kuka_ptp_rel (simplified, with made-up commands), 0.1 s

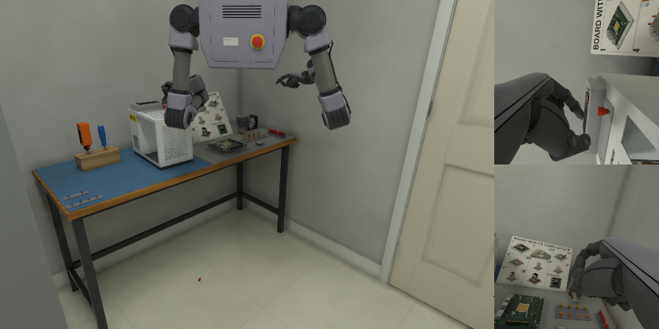R joints -7 21 136 62 -65 -6, 418 -141 1110, 13 60 -79, 75 46 47, 0, tips 33 78 95, 26 110 121, 5 40 64, -11 38 58, -27 36 55. L joints -13 7 115 -62 -76 22, 345 467 1056, -20 77 -60, -84 -45 -30, 13, tips 16 -27 124, 22 -66 126, 5 -43 74, -11 -40 66, -27 -38 59. Torso joints 581. Base. Camera -1150 -156 1353, 92 12 -38, 13 -99 1

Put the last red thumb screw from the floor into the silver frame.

R: PTP_REL {A1 -0.08, A2 0.10, A3 0.04, A4 0.03, A5 0.08, A6 0.03}
L: PTP_REL {A1 -1.61, A2 -0.51, A3 1.91, A4 -1.43, A5 -1.89, A6 1.68}
L: GRIP(13.0)
